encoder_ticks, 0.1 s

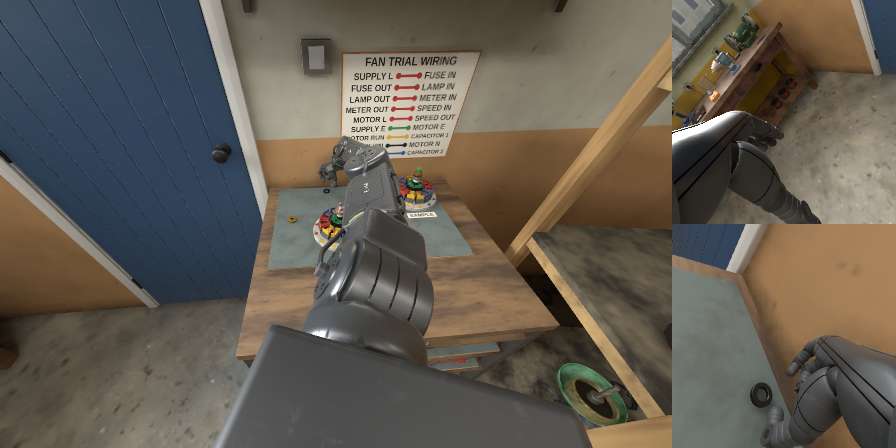R joints 26 84 -54 26 -41 42 137, 302 -820 892, 0 1 -100, 82 -57 0, 23, tips 13 15 91, 13 65 92, 6 36 62, -8 34 55, -18 33 50. L joints -29 128 25 121 78 -44 66, 504 262 1066, 0 0 -100, -100 0 0, 81, tips 13 10 103, 18 -89 104, 3 -90 105, -11 -90 102, -24 -88 86. Torso joints 730. Base. Head -75 43. Camera 74 -82 1405, 19 -71 -68, -97 -26 0
2341,3000,1432,2347,1583,2531,3606,23,13,15,91,13,65,92,6,36,62,-8,34,55,-18,33,50,1713,3507,2336,3423,2936,1551,2796,81,13,10,103,18,-89,104,3,-90,105,-11,-90,102,-24,-88,86,730,0,0,2048,1194,2538

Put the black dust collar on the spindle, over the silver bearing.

2367,2950,1439,2284,1566,2538,3574,23,13,15,91,13,64,92,6,36,61,-9,34,55,-17,33,50,1713,3507,2336,3422,2936,1551,2796,81,13,10,103,18,-89,104,3,-90,105,-11,-90,102,-24,-88,86,730,0,0,2048,1195,2538
